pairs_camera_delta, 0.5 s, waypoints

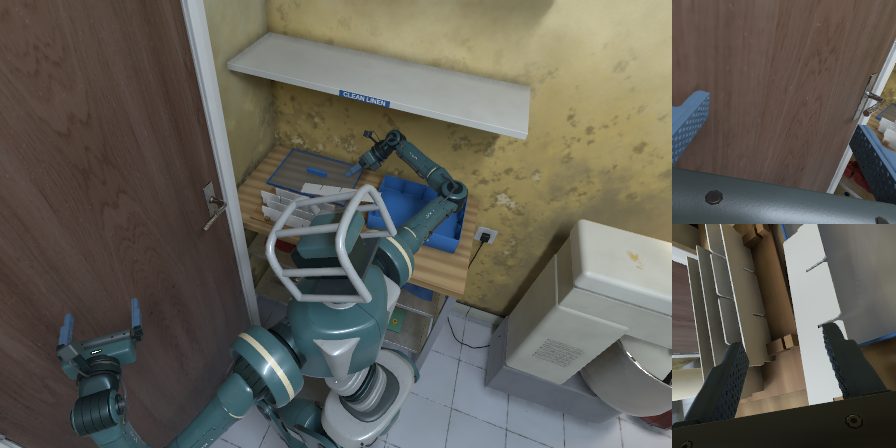R 55 -191 1451, -76 51 42, 35 -23 91, 59. L -476 182 788, -37 -64 67, 93 -20 32, 110. Base. Camera 1066, 5 -68 -73

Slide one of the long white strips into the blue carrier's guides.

R: position x=-24 y=-14 z=+31 rotation rx=-28.1 ry=-3.4 rz=+5.5 grip=+21 | L: position x=+0 y=+0 z=+0 | base forward=+0 left=+0 turn_left=+0.0
